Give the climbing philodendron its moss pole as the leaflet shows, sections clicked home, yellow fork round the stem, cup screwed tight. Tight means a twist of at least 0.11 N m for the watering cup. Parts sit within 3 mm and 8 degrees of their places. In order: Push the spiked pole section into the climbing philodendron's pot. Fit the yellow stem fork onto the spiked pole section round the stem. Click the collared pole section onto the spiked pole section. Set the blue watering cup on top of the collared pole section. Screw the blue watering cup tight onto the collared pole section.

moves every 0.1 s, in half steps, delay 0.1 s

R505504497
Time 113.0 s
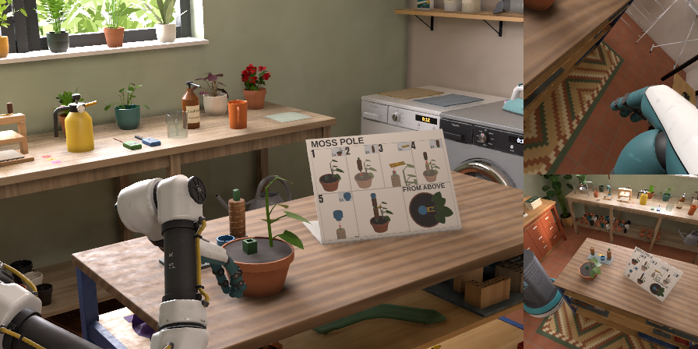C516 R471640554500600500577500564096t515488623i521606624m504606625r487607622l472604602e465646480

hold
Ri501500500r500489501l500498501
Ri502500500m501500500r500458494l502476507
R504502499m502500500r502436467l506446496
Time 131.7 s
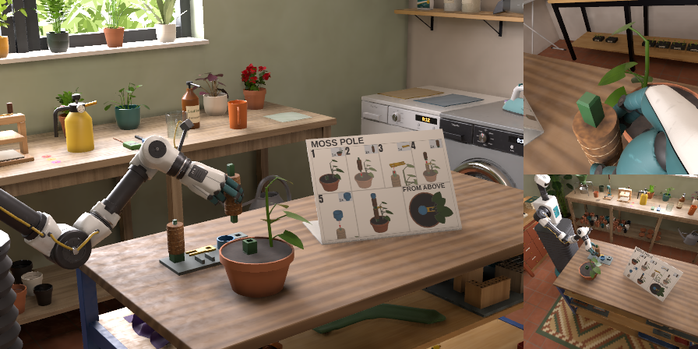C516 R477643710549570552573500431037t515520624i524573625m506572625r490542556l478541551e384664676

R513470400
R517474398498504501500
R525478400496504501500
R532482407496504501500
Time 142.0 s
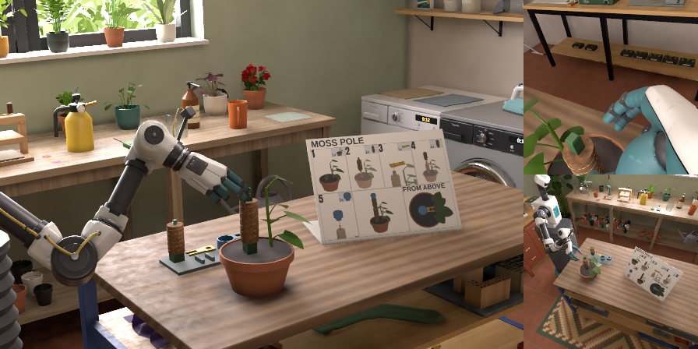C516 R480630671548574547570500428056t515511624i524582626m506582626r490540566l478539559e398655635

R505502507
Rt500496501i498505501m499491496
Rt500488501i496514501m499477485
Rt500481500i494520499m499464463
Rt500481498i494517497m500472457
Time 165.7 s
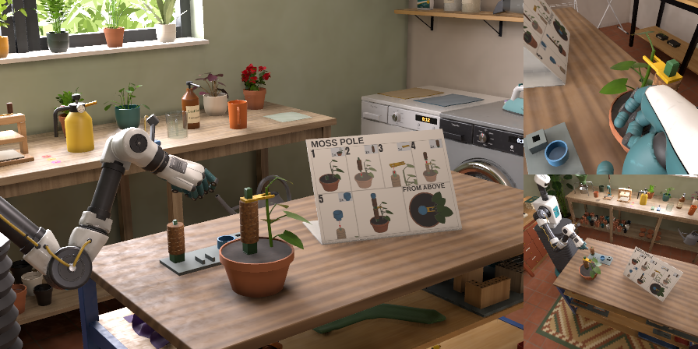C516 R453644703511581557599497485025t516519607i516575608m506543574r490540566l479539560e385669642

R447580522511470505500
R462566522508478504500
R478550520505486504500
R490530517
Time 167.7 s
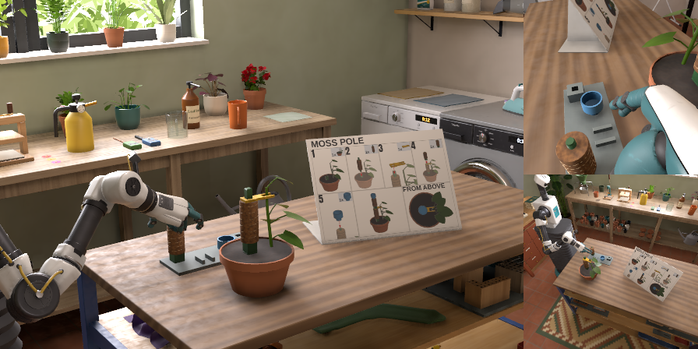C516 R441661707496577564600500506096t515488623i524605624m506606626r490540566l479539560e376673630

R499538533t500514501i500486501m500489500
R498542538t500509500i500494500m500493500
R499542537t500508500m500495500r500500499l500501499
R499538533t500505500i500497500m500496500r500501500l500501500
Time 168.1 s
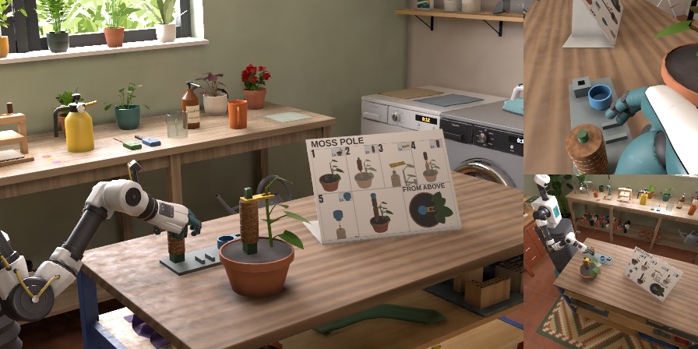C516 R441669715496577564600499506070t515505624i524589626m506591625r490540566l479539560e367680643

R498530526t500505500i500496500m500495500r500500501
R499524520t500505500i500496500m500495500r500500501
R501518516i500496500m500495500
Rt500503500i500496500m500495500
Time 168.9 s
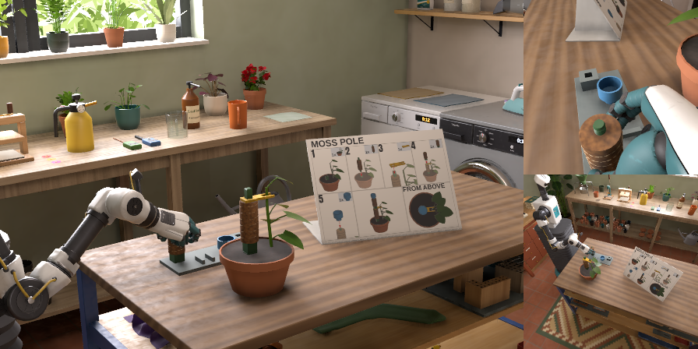C516 R440674719497577564600499506049t515517624i524581626m506581625r490540565l478539559e363682649

Rt500503500i500495500m500495500r500500501
Ri500495500m500495500
Ri500494500m500495500
Rt499504500i500494500m500495500
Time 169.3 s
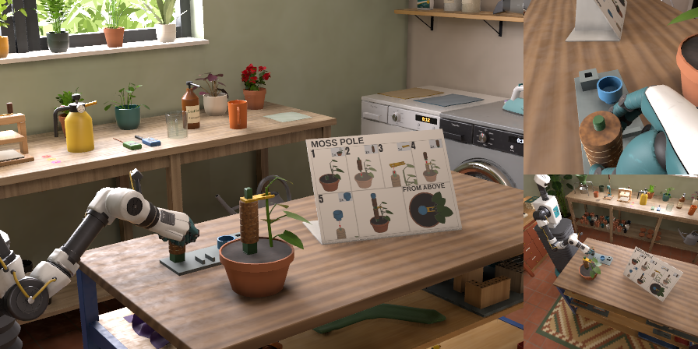C516 R440674719497577564600499506041t515518625i524575626m506574625r490540566l478539560e363682649

Rt500499500i500499500m500495500
Rm500498500
Rt501510498i499494499m500497499r500500499l501501499
Rt502522496i499489498m500493498r500500497l501501497
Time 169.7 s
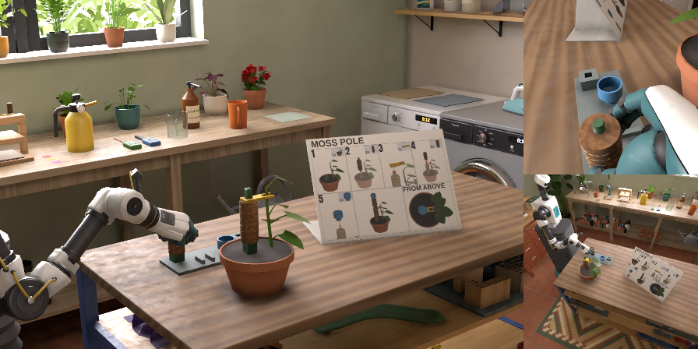C516 R440674719497577564600499506040t515517624i524573626m506572625r490540566l478539560e363682649

Rt502525494i499488497m500491497
Rt502524494i499487497m500490497r500500497
Rt502524494i499486497m500489497r500500497l500500498
Rl501500498
Rt502525494r500500497l501501498
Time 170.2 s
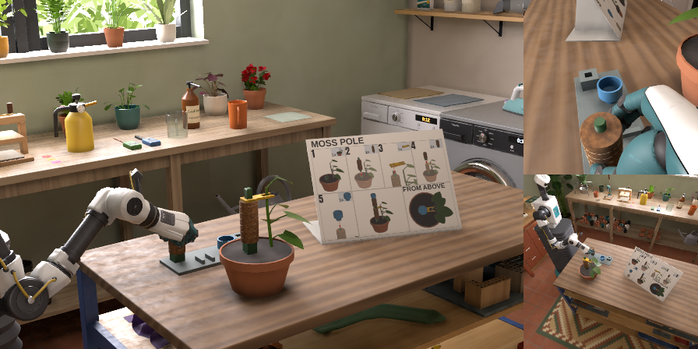C516 R440674719497577564600499506037t515520624i524572626m506572625r490540562l479540556e363682649

Ri498486496m500489496r500500497l500501498
Rt502526493l500500498
R501492504t502527493i498485497m500488496r500501497l500500498
R501472504l500501498
R506452501
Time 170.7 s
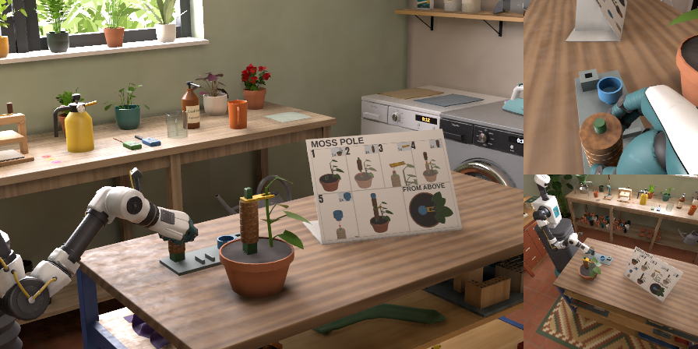C516 R440671719497577564600499506037t515520624i524572626m506571625r490541558l479540552e364681650

R517440496500502500500
R529430489t503527492r499501499l500501499
R542422480
R553416475497502500500
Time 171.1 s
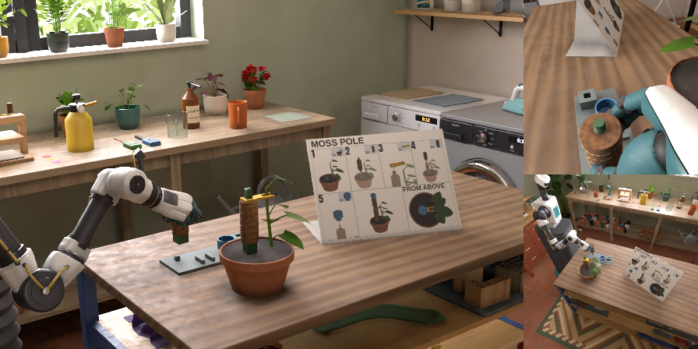C516 R445658717497576564600499505037t515520624i525572626m507571625r490541557l478542551e372677649

R557416473t504527493r500502499
R557414473
R554416469500504500500
R556416468
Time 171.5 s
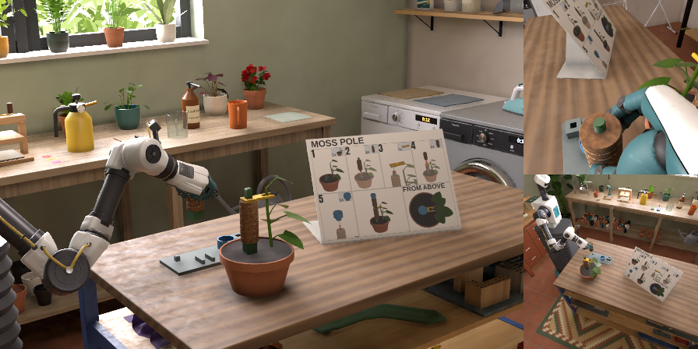C516 R456640709498577564600499504037t515520624i525572626m507571625r490543556l478542551e390665643

R556416465500504500500
R557416460
R555420457500504500500
R559422452502504499500
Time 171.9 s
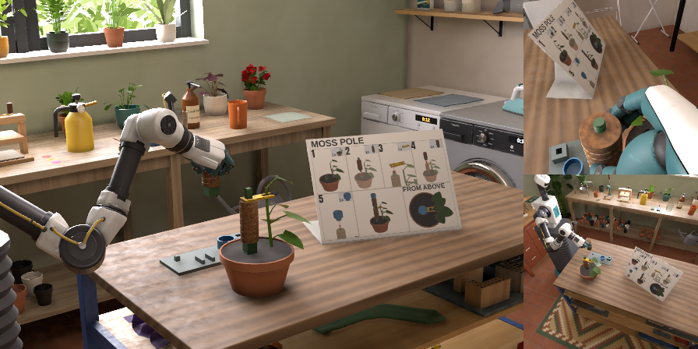C516 R467622700499577564600500502037t515520624i525572626m507571625r490543556l478542551e403650638

R561430448502504499500
R565444440502504499500
R570458432
R570476429502504499500
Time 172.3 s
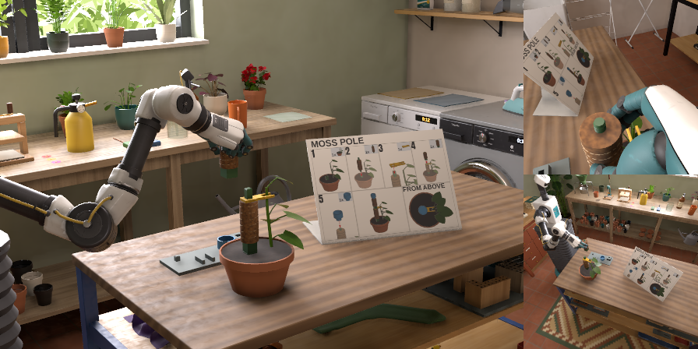C516 R481607685500577564600500500037t515520624i525572626m507571625r490543556l478542551e410633633

R568498433
R557516445499504498500
R541524464
R525520483
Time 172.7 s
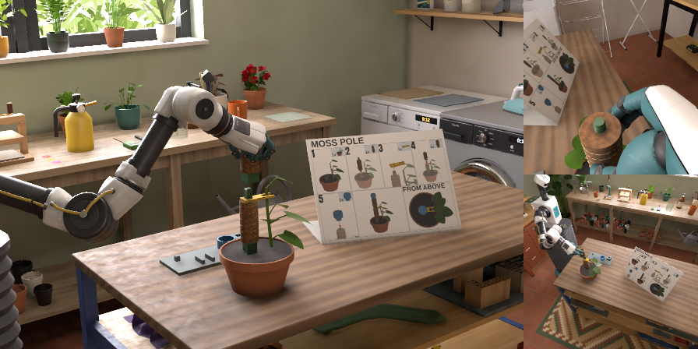C516 R492609672501576564600500499037t515520624i525572626m507571625r490543556l478542551e411629628

R514510495
hold
hold
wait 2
R499504516
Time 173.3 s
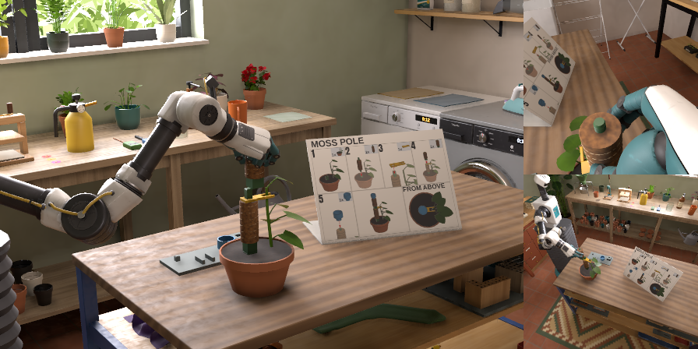C516 R493611671502577564600499498037t515520624i525572626m507571625r490543556l478542551e411629627

R491504526
R489506530499502498500
R491506529
R493508525
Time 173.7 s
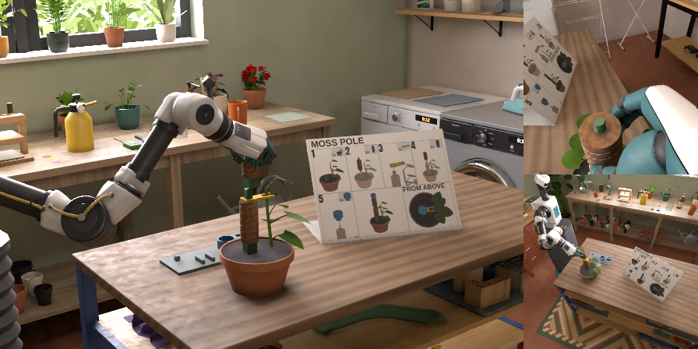C516 R490612676503577564600498497037t515520624i525572626m507571625r490543556l478542551e410632628

R497506519
R501508512
R505510507
R505510504
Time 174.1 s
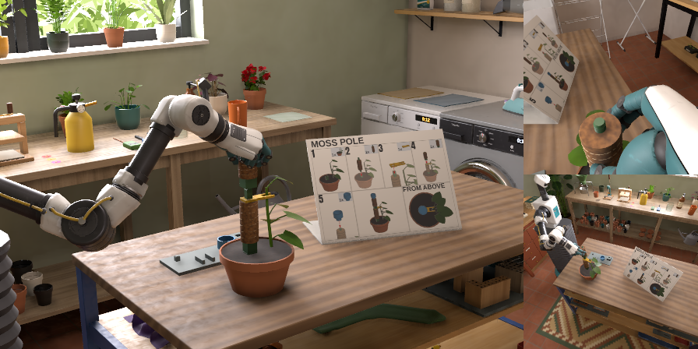C516 R489613678503577564600499497037t515520624i525572626m507571625r490543556l478542551e409633628

R505508504t504527493i497485496
hold
R506504505
hold
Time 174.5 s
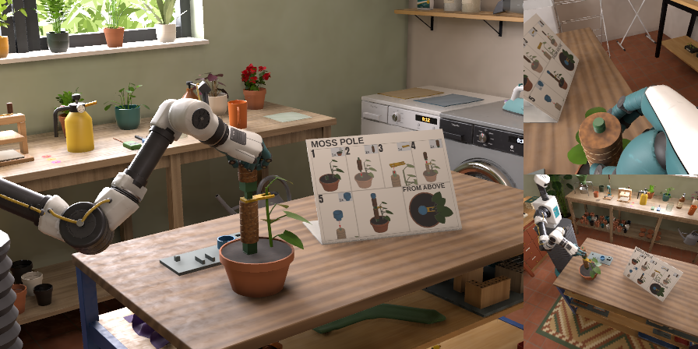C516 R489615678503577564600498497037t516520624i524572626m507571625r490543556l478542551e409634627

hold
R505500504
hold
hold
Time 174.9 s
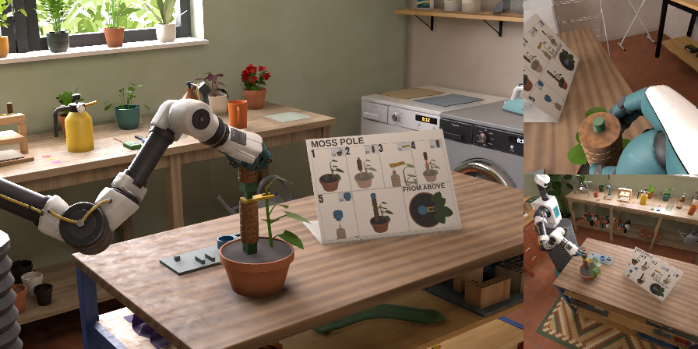C516 R489615678503577564600498497037t516520624i524572626m506571625r490543556l478542551e409634627

R503500505
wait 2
R505500504
R505500504500500500500
R505504504t505538487i498479494m499483494
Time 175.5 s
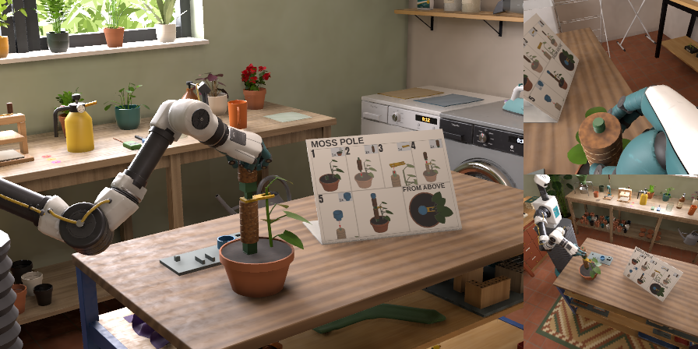C516 R489615678503577564600498497037t516520624i524572626m506571625r490543556l478542551e409634627

R505514504t505544482i497476492m499480492
R505520504t505545481i497474491m499478491
R506522505
R506522505500500500500
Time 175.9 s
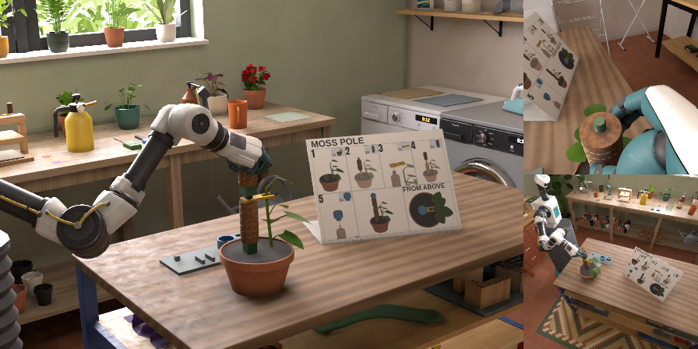C516 R489618678503577564600498497036t516521624i524572626m506571625r490543556l478542551e407635625

R508520504
R508520504499500498500
R509526506
R510530508
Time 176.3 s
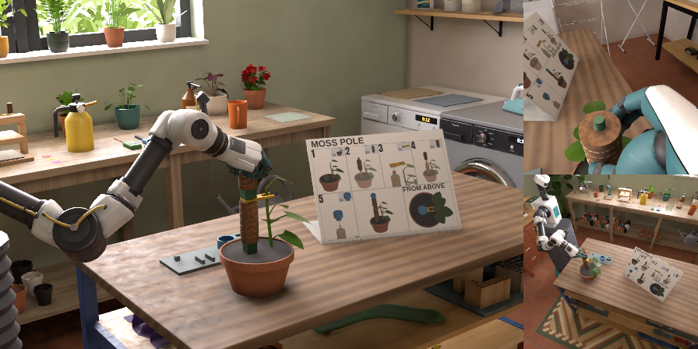C516 R489620678505577564600496498036t518521624i524572626m506571625r490543556l478542551e407636623

R512532506
R512532506
hold
R510530508498502504500
hold
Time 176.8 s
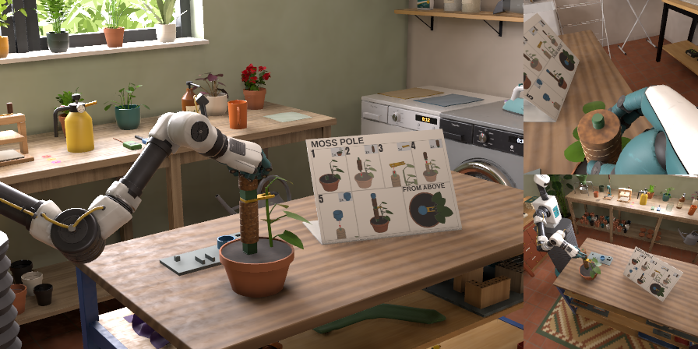C516 R489620678505576565600495498035t520521624i525572626m506570624r490543556l478542551e406636622

hold
R510520508
R509512509
R507504507499502506500
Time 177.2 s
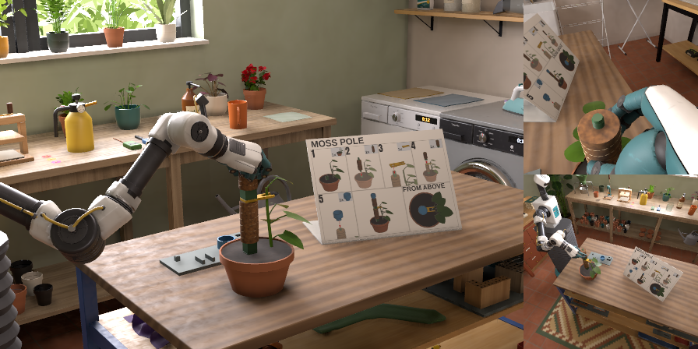C516 R489620678505576564600495498035t520521624i525572626m506570624r490543556l478542551e406636623

R505496507
R505492507
R505490507
R503490505500500500500
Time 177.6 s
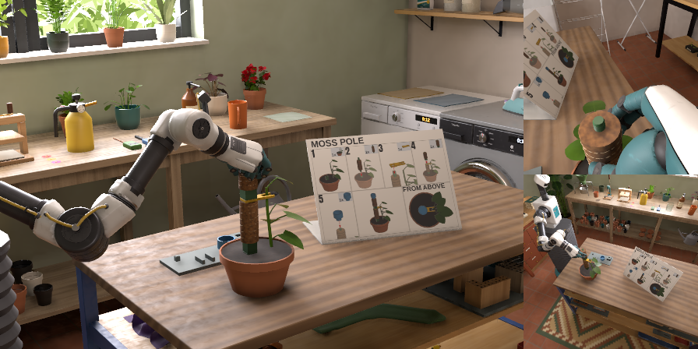C516 R489620678503577564600498498036t517521624i524572626m505570624r490543556l478542551e407636624

R503492505500500500500
hold
Rt505545480i497474492
R503498505500500500500
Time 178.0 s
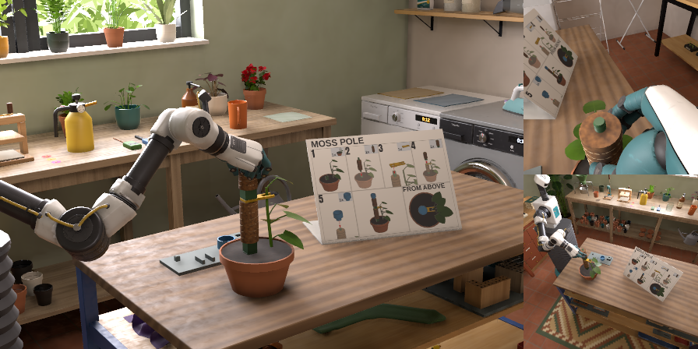C516 R489619678503577564600498497036t517521624i523572626m505571625r490543556l478542551e407636624

hold
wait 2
R503498505500500500500
hold
hold
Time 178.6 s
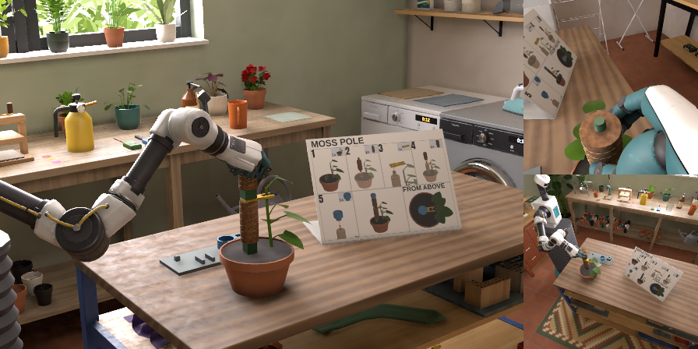C516 R489619678504577563600498497036t517521624i523573626m505571625r490543556l478542551e407636624

Rt506545480
Rt506544482i498475492m500479492
R503498505500500500500t503522495i499488498m500490497
Rt500499500i499500500m500500501
Rt500498500i499502500m500502500
Rt500496500i499504500m500504500
Rt500488499i500510499m501511499r500498502l500499502
Rt499490499i500510499m501512499r500499504
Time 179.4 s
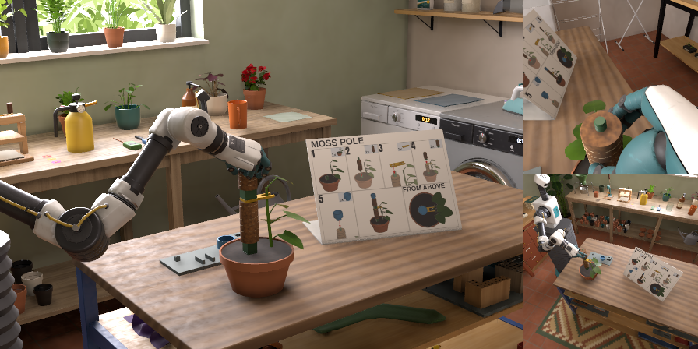C516 R488619678504577563600498497042t517519625i523576626m505575625r490543556l478542551e407636624

Rt499494500i501506500r500498507l501498506
Rt499500500i500499500m501500500l500499503
R508490494i500497500r500500504l501498504
R508470480500500500500t499502500r500500502l501499503
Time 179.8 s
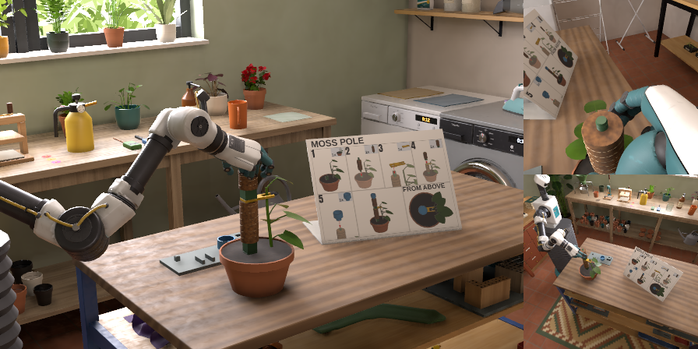C516 R488619678503577563600498497059t516510624i524584626m506584625r490541562l478540556e407635624

R507450468r500500502l501499503
R506436467499500498500t499499500i500501500m500501500r500500502
R504426488491498494500t500496500i500504500m500504500r500500502l500500501
R502422520481498491500r500499501l500500501
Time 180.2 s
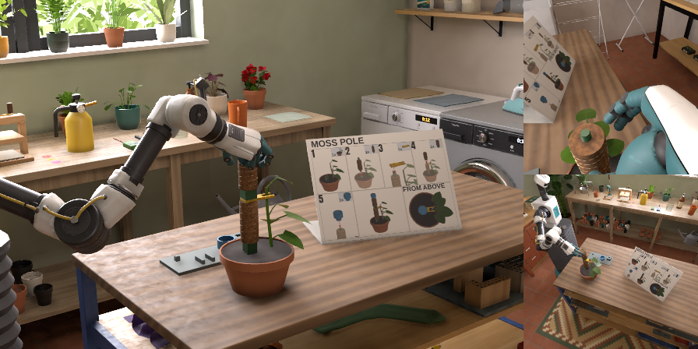C516 R488610672504577563600498497056t515511624i523582625m506582625r490541565l479539559e409630622

R497434558476498490500r500499501
R488462591474498491500
R482496607477498494500
R479524610478498496500
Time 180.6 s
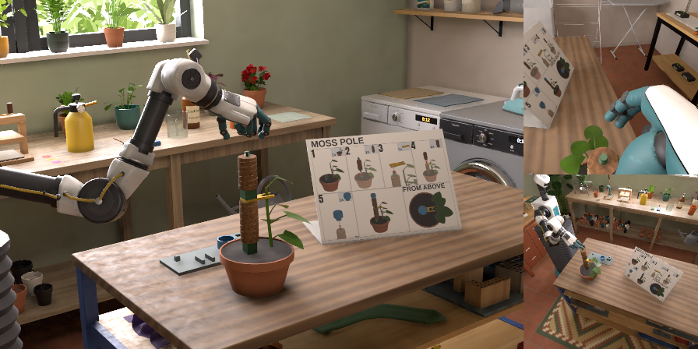C516 R486596681508586551600491500063t515508624i523586625m506586625r490540566l479539560e415624648

R477546604477498499500
R479562595478498500500
R480576587480500502500
R482586576481500501500
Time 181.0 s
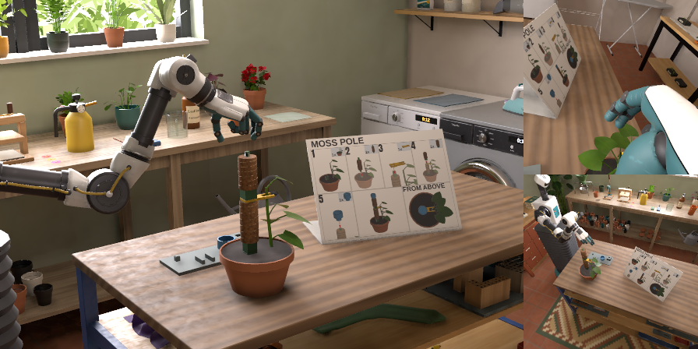C516 R482605702508593537599490504063t515508624i523586625m506586625r490540566l479539560e410628672

R484592567482498503500
R486600561481500504500
R488600552481500504500
R487604548482500505500
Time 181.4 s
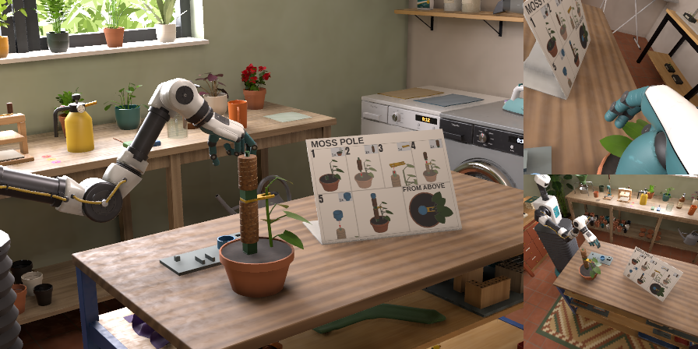C516 R478627717506597522600493505063t515508624i523586625m506586625r490540566l479539560e399640685

R488606545482500505500
R488608542481500504500
R487606541482498503500
R486604539485498503500
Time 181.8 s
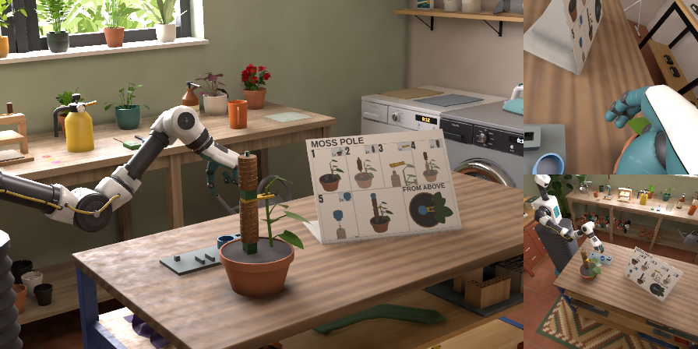C516 R474649725502600508600498506063t515508624i523586625m506586625r490540566l479539560e391647690

R488592535487498502500
R491574526491500501500
R494552516496500501500
R500526510
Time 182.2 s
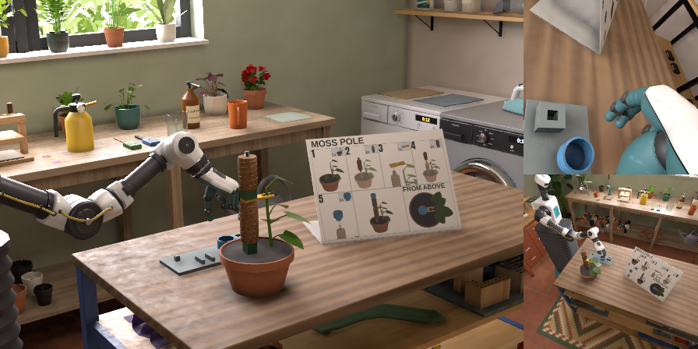C516 R472667730500600500600500507063t515508624i523586625m506586625r490540566l479539560e386651692

hold
hold
R505524507
R506546508
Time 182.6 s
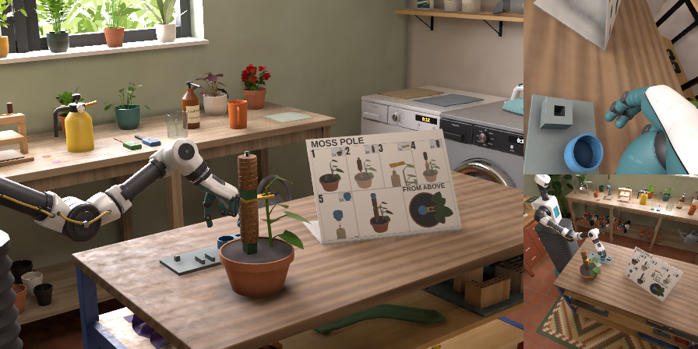C516 R471668730500600500600500507063t515508624i523586625m506586625r490540566l479539560e386652692

R505554507
R503546505t500502500
R502542503t500506500i500498500m500498500r500500499l500500499
R502534503t500502500i500497500m500497500r500501500l501500500
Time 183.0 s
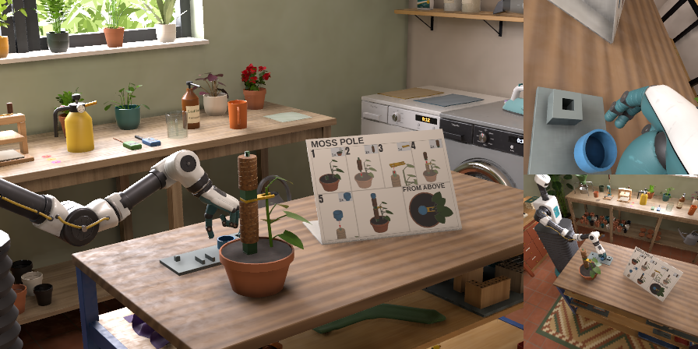C516 R472679731500600500600500507063t515508624i523586625m506586625r490540566l479539560e384655691

R503518505t500505500m500498500r500500499
Rt500499500r500500501
hold
Rt500504500i500495500m500495500
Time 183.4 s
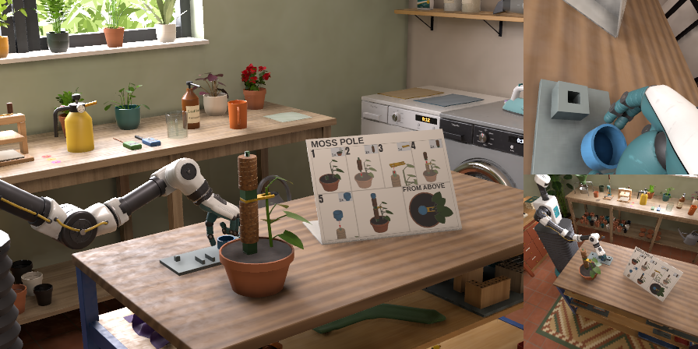C516 R472682731500600500600500507057t515511624i523583625m506584625r490540566l479539560e384655690

hold
Ri500495500
Rt500504500i500495500m500495500
Rt500504500i500495500
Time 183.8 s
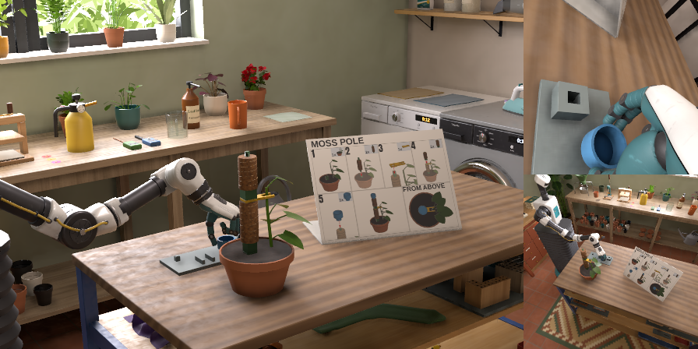C516 R472682731500600500600500507047t515516624i523577625m506578625r490540566l479539560e384656690

Ri500495500m500496500
Rt500499500i501500500m500496500
Ri500501500m500496500
Rt500504500i500498500m500499500r500500499
Rt500510499i499495499m500499499r500500497l500500498
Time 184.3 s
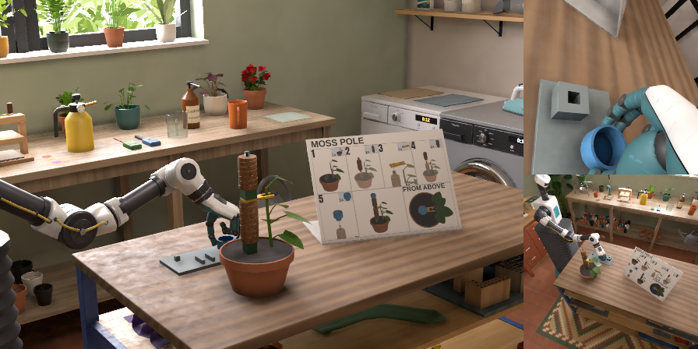C516 R472682731500600500600500507045t515515624i524576626m506574625r490540566l479539560e384655690

Rt501514498i499493499m500497499l500500497
Rr500500497
Rt501512498i500493499m500494499r500500497l501500497
Rr500500497
Rr500500497l501501498
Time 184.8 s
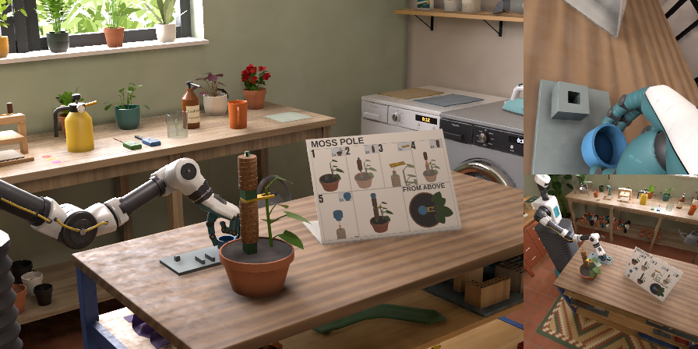C516 R472682731500600500600500507042t515518624i524575625m506575625r490540562l479539556e384656690

Ri499493499r500500497l500500498
hold
R503504505r500501497l500500498
R505504507
hold
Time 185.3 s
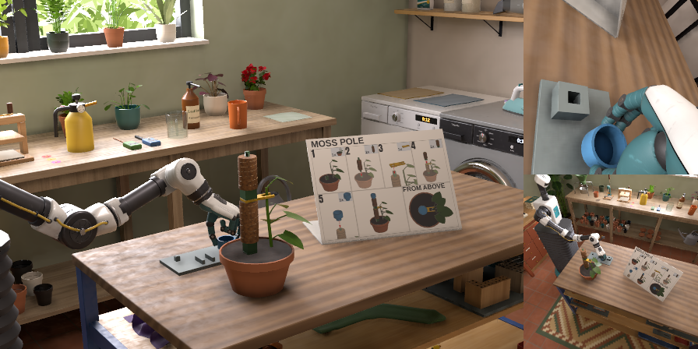C516 R472682731500600500600500507041t515518624i524574625m506575625r491540558l479539553e384655690

Rr499501499l500501499
R503504505
hold
R503500505r500501499l500501499
R503488505e491496491
R503470505e491478491
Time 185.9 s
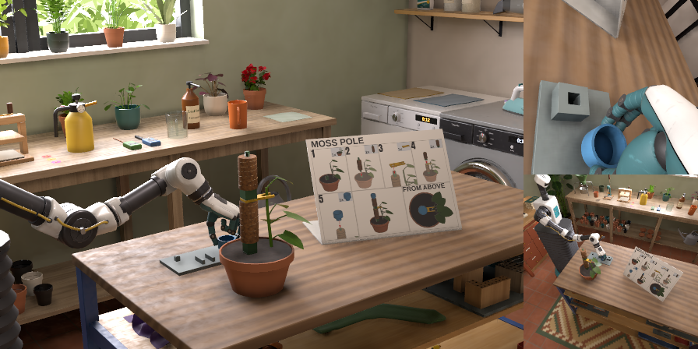C516 R472681731500600500600500507041t515518624i524574625m506575625r490542557l478541551e384655691

R503454505e491464491
R502452503e491462491
R503452505e491462491
R503464505e490468490
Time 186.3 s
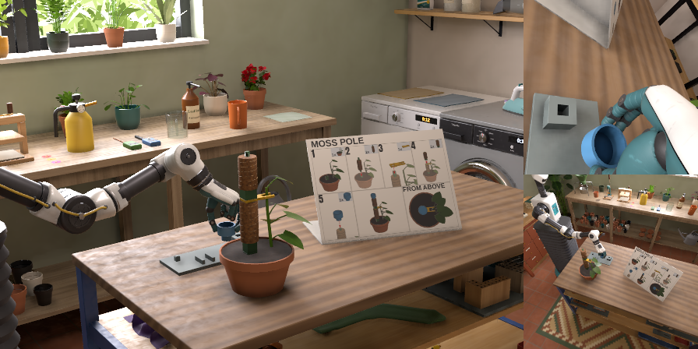C516 R472670731500600500600500507041t515518624i524574625m506575625r490542556l478541551e384646691

R503470505e489470491
R503466505e489470491
R503466505e489470491
R503466505e489472491
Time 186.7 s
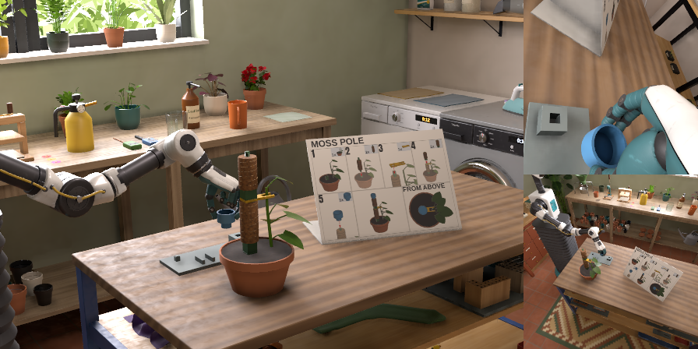C516 R472662731500600500600500507041t515518624i524574625m506575625r490542556l478541551e384635691

R503466505e489472491
R503468505e489472491
R503476505e488474489
R503488505
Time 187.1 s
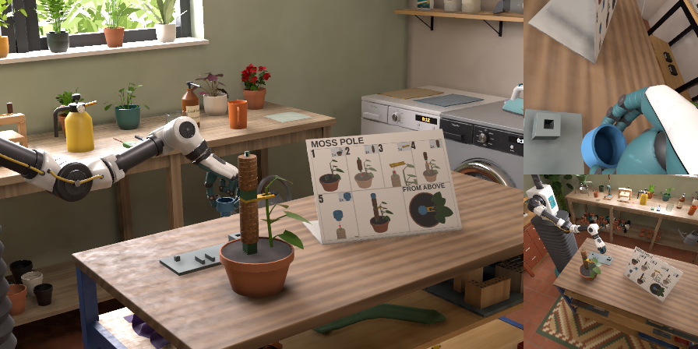C516 R472653731500600500600500507041t515518624i524574625m506575625r490542556l478541551e383623690

hold
hold
Rt502512499r500501499l500501500
hold
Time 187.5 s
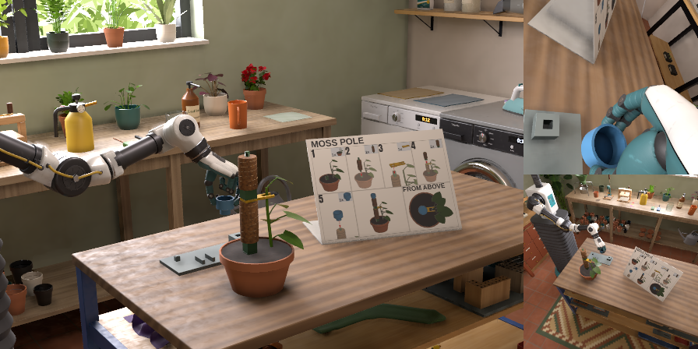C516 R472653731500600500600500507042t515518624i524574625m506575625r490542556l478541551e383622690

hold
R508488504498498501500
R514466500498492501500
R525444490498484501500
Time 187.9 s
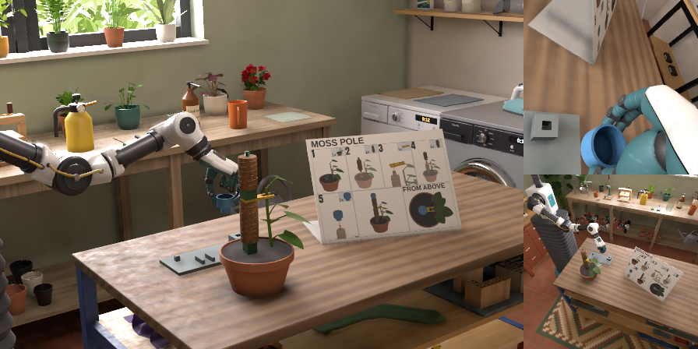C516 R473650730500600500600501510042t516518625i524574625m506574625r490543556l478542551e385621690

R536430478498474504500
R544422469496466505500
R547416462496462505500
R542416459497460507500
